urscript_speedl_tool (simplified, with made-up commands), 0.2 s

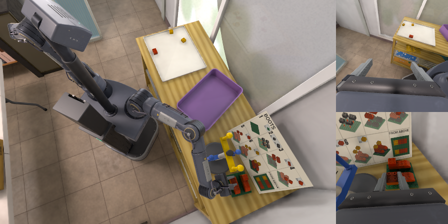R 403 1062 -21, 82 54 19, 22 0 -98, 30. L -621 839 810, 61 62 50, 63 0 -77, 110. Base. Camera 1156, 2 94 35, 100 -2 0

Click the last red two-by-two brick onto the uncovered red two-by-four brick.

right: speedl(in_tool([-0.008, 0.001, 0.091, 0.00, 0.00, 0.00]), a=5)
right: rq_move(252)
left: speedl(in_tool([0.000, 0.000, 0.000, 0.00, 0.00, 0.00]), a=5)
left: rq_move(0)
set_base([0.000, 0.000, 0.00])
